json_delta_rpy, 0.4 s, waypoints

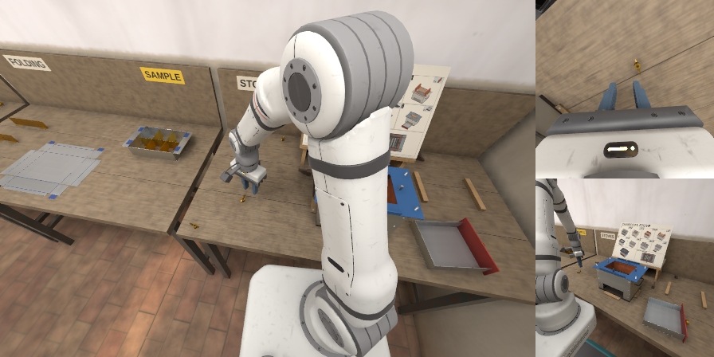R 411 260 87, -1 -1 -100, 48 88 -1, 30. Base. Camera -1 158 674, 62 6 -78, 10 -100 0

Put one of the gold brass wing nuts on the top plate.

{"arm": {"position": {"x": 0.4, "y": 34.4, "z": -34.6}, "rotation": {"roll": 0.5, "pitch": -0.1, "yaw": 16.4}}, "base": {"forward": 0.2, "left": 0.0, "turn_left": 0.0}}
